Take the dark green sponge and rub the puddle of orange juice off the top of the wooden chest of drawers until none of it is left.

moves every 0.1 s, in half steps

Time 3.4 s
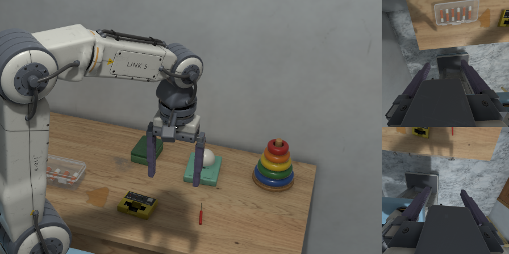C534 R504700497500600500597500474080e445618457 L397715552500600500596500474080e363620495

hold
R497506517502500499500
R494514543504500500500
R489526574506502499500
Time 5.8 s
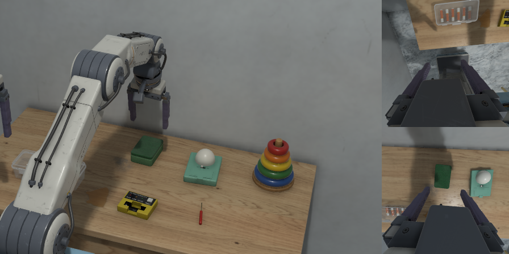C534 R486739605503598520595504469080e464658524 L397715552500600500596500474080e363620495

R490576571
R493560541
R497536521
hold
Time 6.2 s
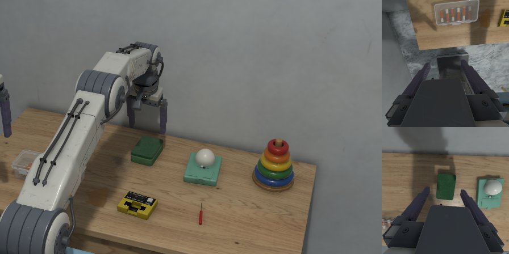C534 R485750614503598521595503469080e464673532 L398715552500600500596500474080e363620495

hold
hold
hold
R500524500
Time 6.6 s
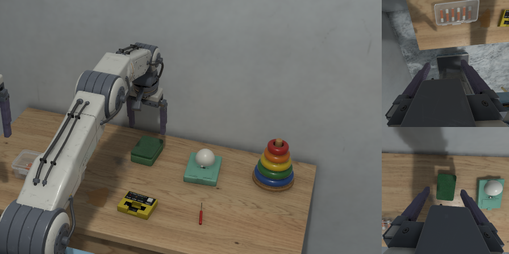C534 R485750615503598521595503469080e464674532 L397715552500600500596500474080e363620495

R501552502
R503580501
R503590501
R503580501
